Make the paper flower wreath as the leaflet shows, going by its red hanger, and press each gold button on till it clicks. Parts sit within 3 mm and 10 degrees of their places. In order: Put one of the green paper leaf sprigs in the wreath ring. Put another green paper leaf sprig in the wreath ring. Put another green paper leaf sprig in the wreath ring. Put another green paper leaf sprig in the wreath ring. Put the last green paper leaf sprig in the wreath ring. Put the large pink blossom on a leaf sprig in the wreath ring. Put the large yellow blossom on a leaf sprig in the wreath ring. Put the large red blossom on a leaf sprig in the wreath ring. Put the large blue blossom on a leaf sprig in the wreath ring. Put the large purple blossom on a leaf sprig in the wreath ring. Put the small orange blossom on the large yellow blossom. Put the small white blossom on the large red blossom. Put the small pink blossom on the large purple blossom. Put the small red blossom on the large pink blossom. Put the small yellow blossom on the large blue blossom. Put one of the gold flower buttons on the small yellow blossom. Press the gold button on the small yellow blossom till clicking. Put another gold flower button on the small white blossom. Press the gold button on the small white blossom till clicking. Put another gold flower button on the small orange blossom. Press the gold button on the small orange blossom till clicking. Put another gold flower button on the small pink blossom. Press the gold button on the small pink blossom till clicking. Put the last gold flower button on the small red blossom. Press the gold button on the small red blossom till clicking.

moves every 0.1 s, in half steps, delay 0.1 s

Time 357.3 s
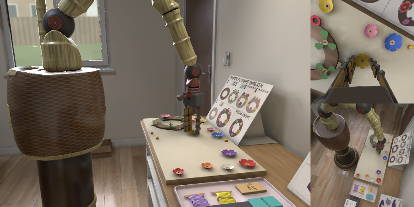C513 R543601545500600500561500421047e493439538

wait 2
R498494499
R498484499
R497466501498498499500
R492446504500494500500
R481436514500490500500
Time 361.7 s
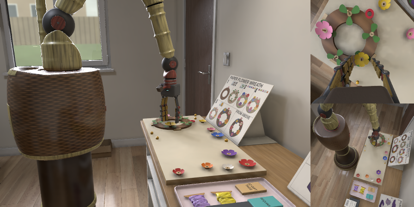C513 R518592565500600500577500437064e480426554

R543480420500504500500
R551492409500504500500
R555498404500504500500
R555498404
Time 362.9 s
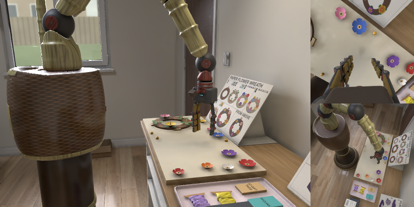C513 R551589508500600501572501431064e491433516

R552496407497504498500
R552496407497504498500
R551496409498504499500
R553496410
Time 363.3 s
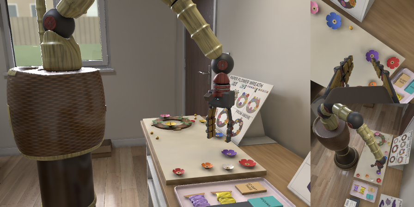C513 R563589488500600500570501429064e494440505

R551496409498504499500
R550498411
R545508417499504497500
R538520431
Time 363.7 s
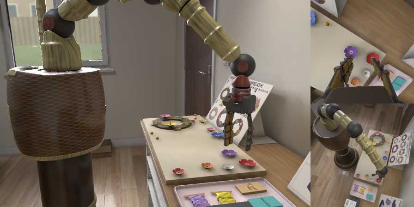C513 R575590468499600501568501427064e498451495

R521530459498502499500
R507530486
R498516499
R499500502
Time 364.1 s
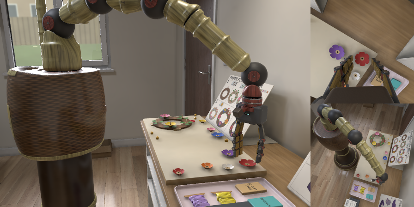C513 R579597460499600501567501426064e500464489

hold
hold
R497498501
hold
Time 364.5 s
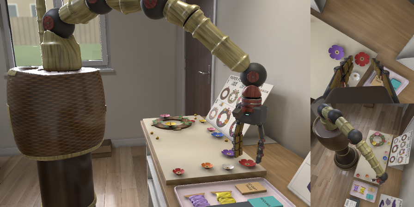C513 R580596460500600500567501426064e500464489

R496498502
R495504504
R495512504
R496516502
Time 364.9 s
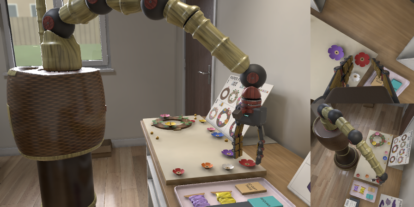C513 R579598460500600500567501426064e500465490

R497512501498500499482
R496506502
hold
hold
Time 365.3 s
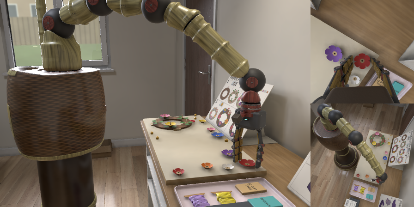C513 R579601460500600500567500426064e500467490

hold
hold
hold
hold
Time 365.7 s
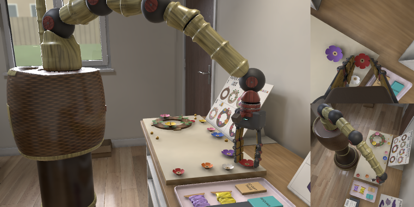C513 R579601460500600500567500426052e500467490

hold
hold
hold
R497498501
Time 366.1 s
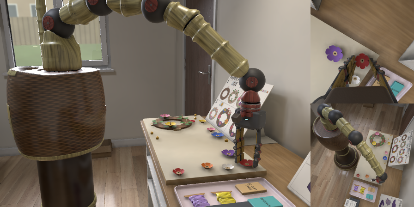C513 R579601460500600500567500426047e500467490

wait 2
R497494501
R497482501
R495462504501498498500
R494436513501496498500
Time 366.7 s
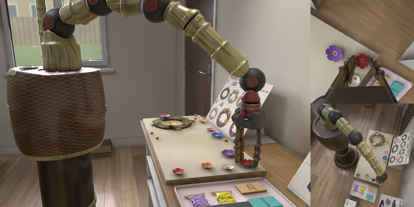C513 R579600460500600500567500426047e500467490

R488428528500494500500
R477446562499492502500
R467472594499492502500
R464490609500492500500
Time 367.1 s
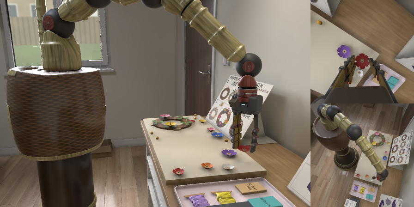C513 R577588467501600500570500429046e498452494

R464494609502490501500
R460496606502490501500
R463496606502492501500
R462496607502492501500
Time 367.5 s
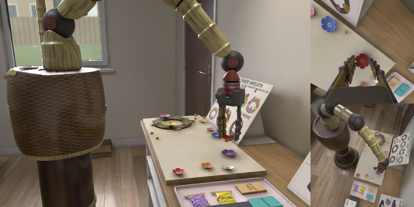C513 R569587490500600500575499434046e496442506

R462496607500490500500
R462496607500490500500
R462496607502492501500
R462496607502492501500
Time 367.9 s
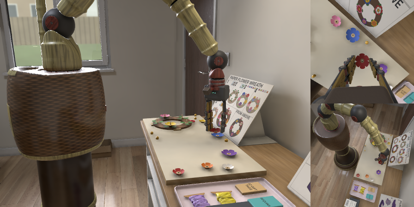C513 R561587513501600499579499439046e494436519

R462496607502490501500
R462496607503490499500
R460498606502490501500
R463496606502492501500
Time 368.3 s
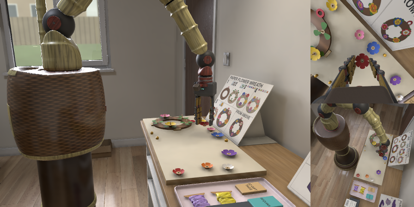C513 R554587536500600500583500445046e492432533

R462496607502492501500
R462496607501490498500
R461498605501490498500
R464500597502492501500
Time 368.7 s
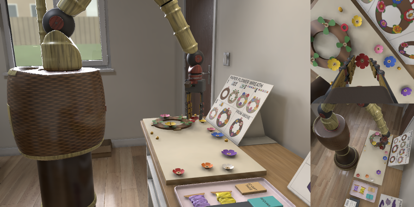C513 R547587557500600500586500449046e488430547

R471502580502494501500
R482512551
R490518525
R497510508
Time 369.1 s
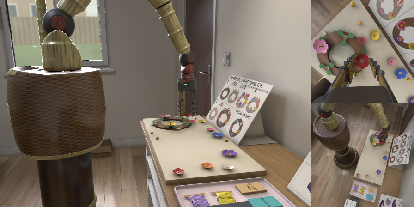C513 R540589577501600499589499454046e485431558

R500500500
hold
hold
hold
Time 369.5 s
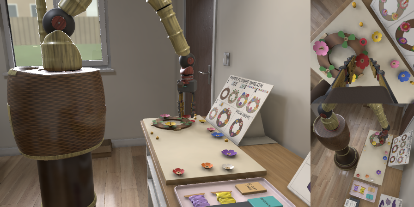C513 R539591578500600500589500454046e486432559

hold
R498498496
R496498495
R496500495
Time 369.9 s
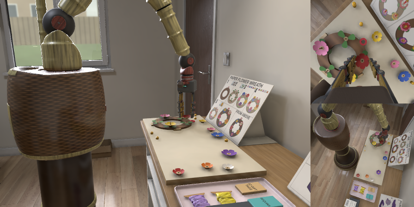C513 R539591578500600500589500454046e486432559

R498500496
R497502498
R498504499
R498508499
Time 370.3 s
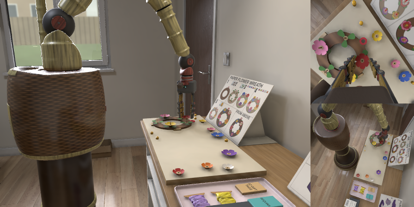C513 R539592577500600500589500454046e486433558

R498514499
R497518498
R497518498500500500517
R498512499
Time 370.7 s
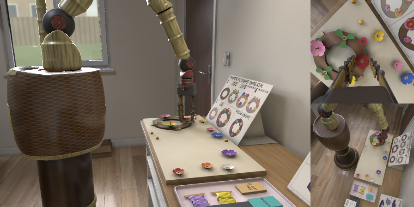C513 R539595577500600500589500454047e487435559

hold
hold
hold
hold
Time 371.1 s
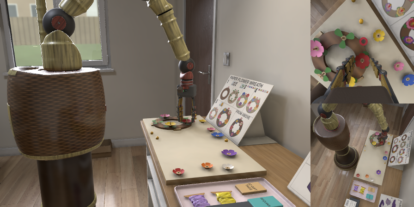C513 R539597578500600500589500454055e488437559

hold
hold
R497492498
R497480498
R504468491500502500500
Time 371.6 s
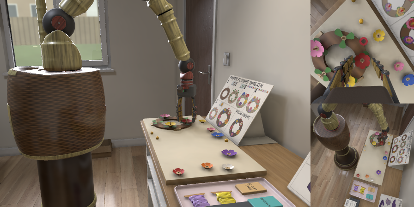C513 R539596578500600500589500454064e488437559

R521460470500508500500
R535464446500514500500
R551480423502518501500
R559492412502520501500
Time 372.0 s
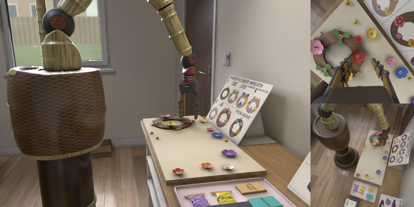C513 R542590574500600500587500451064e487432555

R562498407500520500500
R561498408498518499500
R560496410498518499500
R558498413498518499500
